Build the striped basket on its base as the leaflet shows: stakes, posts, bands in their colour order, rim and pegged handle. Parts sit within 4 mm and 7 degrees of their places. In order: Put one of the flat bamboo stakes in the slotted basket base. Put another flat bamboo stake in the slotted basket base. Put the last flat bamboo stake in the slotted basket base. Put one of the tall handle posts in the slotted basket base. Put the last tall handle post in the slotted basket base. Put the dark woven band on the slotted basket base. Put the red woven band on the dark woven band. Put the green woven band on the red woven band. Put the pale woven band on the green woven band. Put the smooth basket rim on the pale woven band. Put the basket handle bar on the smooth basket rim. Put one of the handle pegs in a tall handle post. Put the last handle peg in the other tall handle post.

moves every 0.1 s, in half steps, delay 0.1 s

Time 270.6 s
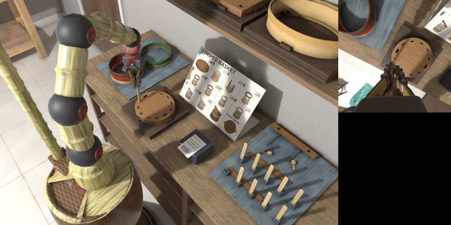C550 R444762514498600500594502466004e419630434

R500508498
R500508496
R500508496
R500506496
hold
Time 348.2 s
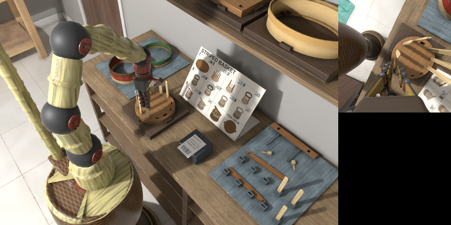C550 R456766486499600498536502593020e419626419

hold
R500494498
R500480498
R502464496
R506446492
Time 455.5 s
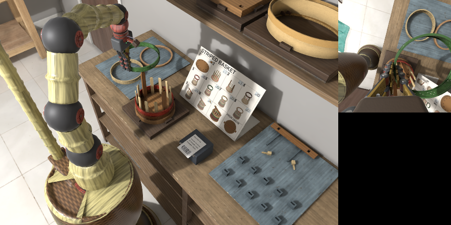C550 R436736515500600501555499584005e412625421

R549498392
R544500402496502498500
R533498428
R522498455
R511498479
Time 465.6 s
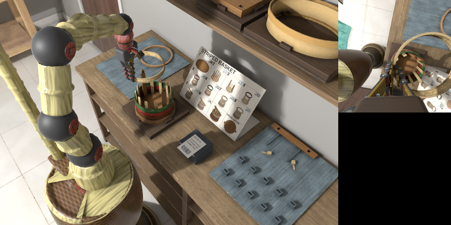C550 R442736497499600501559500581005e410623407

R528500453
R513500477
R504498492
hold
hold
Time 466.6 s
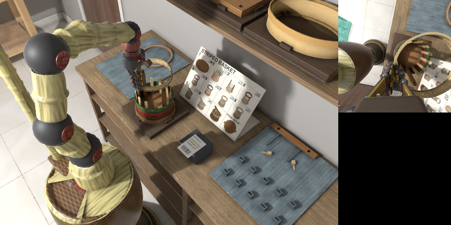C550 R449737486500600500559500581005e408623401

R502520496
R502526496
R500534496
R500544498
R500554498
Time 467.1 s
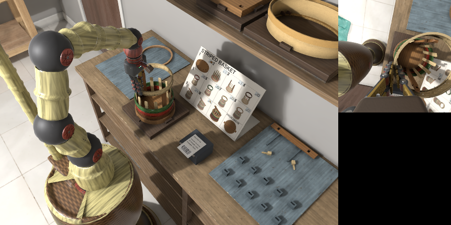C550 R450745486500600500559501581005e410623405

R500552498
R500544496
R500532496
R500524496
R500526496
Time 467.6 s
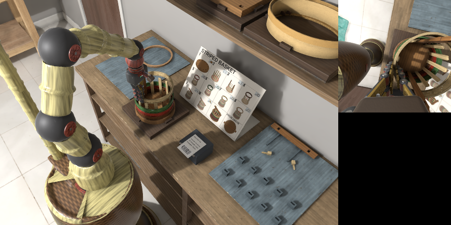C550 R450758486500600500559501581005e413626411

R500534498
R500538498
R500534498
R500524496
R500514496
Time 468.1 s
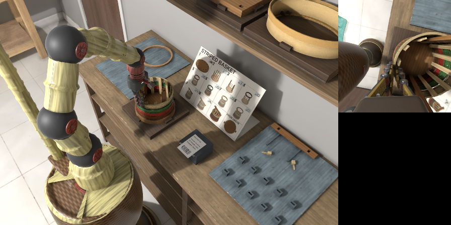C550 R450768486500600499559501581005e416628417

hold
hold
R500500498500500500516
hold
hold
hold
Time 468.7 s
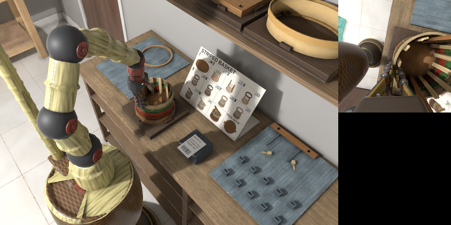C550 R450769486500600500559500581006e416628418

hold
hold
R500494496
R500480496
R500462496
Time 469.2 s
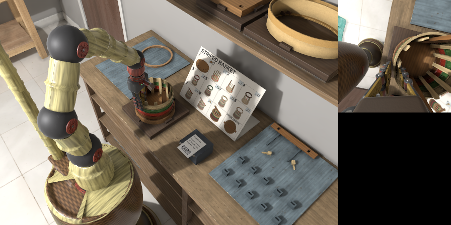C550 R450769486500600500559500581022e416628418

R500436498
R494424506500500500512
R474440537
R453468574
R442492601
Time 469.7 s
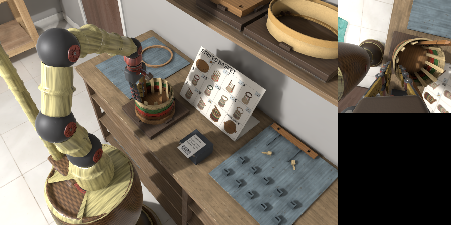C550 R446754492500600500559500581022e413626415

R445506615
R455516618
R471524617
R489532617
R503540618
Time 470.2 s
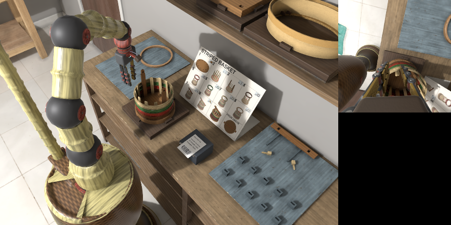C550 R435757520501600498559501581034e415631435

R515544617
R521548615
R525548613
R525550613
R525550613
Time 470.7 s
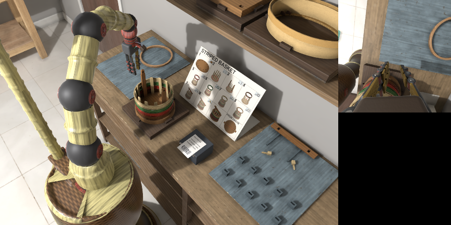C550 R439769553500600498559502581034e420647464

R525548613
R523546611
R523548607
R518554597
R516558585
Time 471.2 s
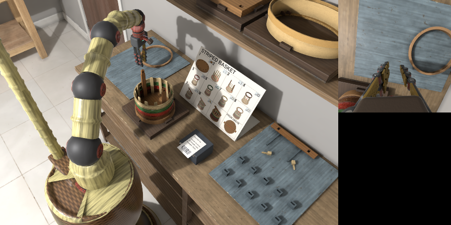C550 R445782584500600498559502581034e425673489

R509552560
R504538534
R501518512
R500504500
hold
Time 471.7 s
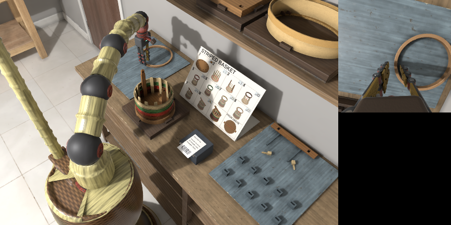C550 R447794599500600499559501581034e427694500

hold
R500498498
hold
R500500498
R502512498
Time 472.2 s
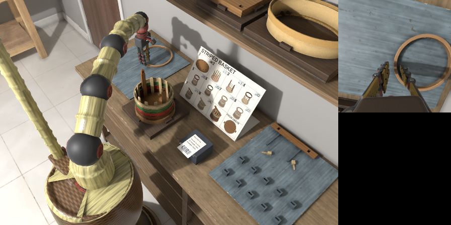C550 R447794599500600500559500581034e427694500

R504524498
R502530498
R500524498502500500466
R500510496
R500498494
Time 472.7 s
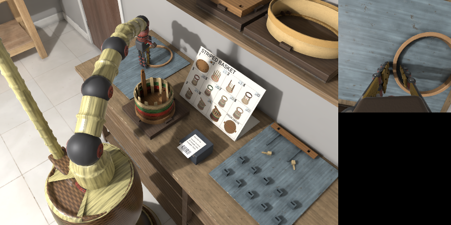C550 R448801600500600500559500581034e427698501

hold
hold
hold
hold
hold
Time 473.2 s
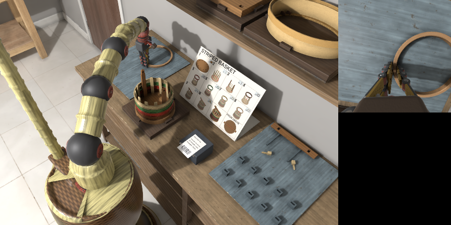C550 R448801600500600500559500581011e427698501

hold
hold
R500490496
R500478496
R500456496
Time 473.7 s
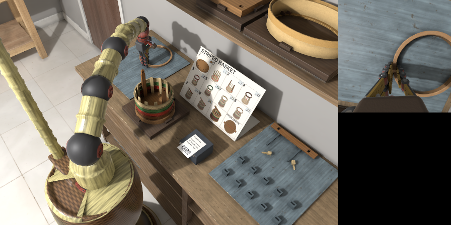C550 R448801600500600500559500581010e427698501

R500426494
R493406482
R482402457
R473406433
R466410417
